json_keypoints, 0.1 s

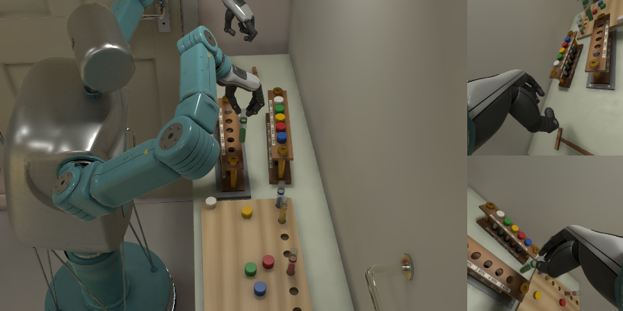R 473 -14 248, 0 -1 -100, 100 -1 0, 10, tips 15 35 123, 21 61 125, 4 60 124. L 498 354 211, 0 0 -100, -76 65 0, 19, tips 17 -23 106, 17 -71 107, 6 -43 75. Base. Camera 367 -965 1066, 6 70 -72, 100 -8 0
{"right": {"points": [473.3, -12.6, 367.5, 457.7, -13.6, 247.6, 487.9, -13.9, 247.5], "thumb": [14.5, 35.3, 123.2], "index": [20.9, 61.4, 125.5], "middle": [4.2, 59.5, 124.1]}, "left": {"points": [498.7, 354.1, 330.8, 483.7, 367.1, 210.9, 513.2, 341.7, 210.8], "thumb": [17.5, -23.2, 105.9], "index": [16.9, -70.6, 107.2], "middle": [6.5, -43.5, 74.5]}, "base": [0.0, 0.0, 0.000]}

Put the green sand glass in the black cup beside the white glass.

{"right": {"points": [461.5, 41.2, 362.5, 451.2, 40.5, 242.5, 471.2, 40.3, 242.5], "thumb": [17.0, 48.0, 118.9], "index": [20.3, 51.2, 122.3], "middle": [3.8, 57.1, 123.2]}, "left": {"points": [498.7, 354.3, 330.6, 483.8, 367.0, 210.7, 513.0, 341.9, 210.5], "thumb": [18.1, -23.2, 105.9], "index": [17.0, -70.7, 107.2], "middle": [6.5, -43.5, 74.6]}, "base": [-0.1, 0.1, 0.000]}
